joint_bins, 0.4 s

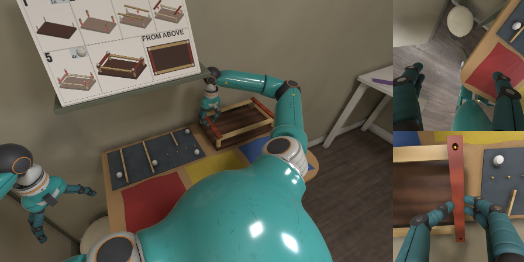R joints 92 80 -50 107 -84 98 150, 493 -281 99, -1 2 -100, 16 99 2, 16, tips 0 -16 145, 12 17 146, -12 17 146. L joints 105 114 -54 134 -61 94 -20, 331 329 184, 0 -1 -100, 34 -94 1, 126, tips 0 75 145, 12 -74 147, -12 -74 147. Torso joints 378. Base. Camera -74 147 719, 61 -38 -69, -55 -84 -3

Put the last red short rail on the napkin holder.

127 128 128 128 127 127 128 1 128 128 128 128 128 128 128 128 128 128 128 128 128 128 128 128 255 128 128 128 128 128 128 128 128 128 128 128 128 128
